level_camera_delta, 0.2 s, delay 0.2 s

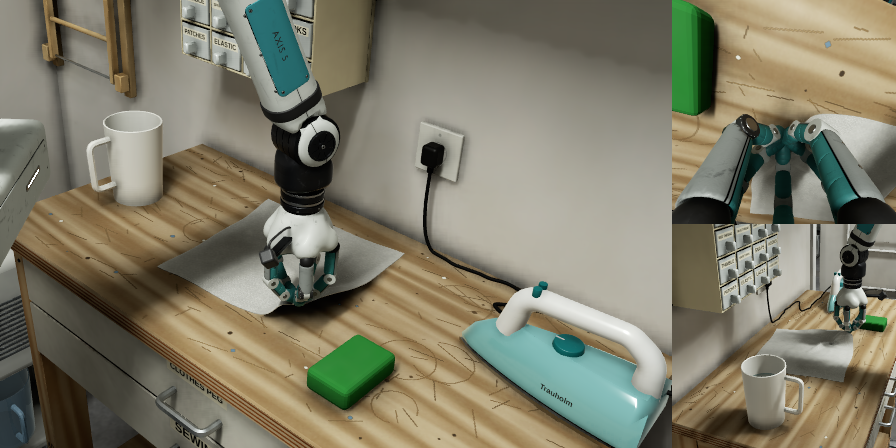R -14 627 887, 0 100 0, -23 0 97, 4, tips 0 -10 142, 6 -2 140, 6 7 142, -7 8 142, -6 -2 141. Camera 676, 3 49 87, 100 -7 0

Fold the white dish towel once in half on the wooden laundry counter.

R496498503500497499518t500521483i473510473m480474470r520474471l529509471
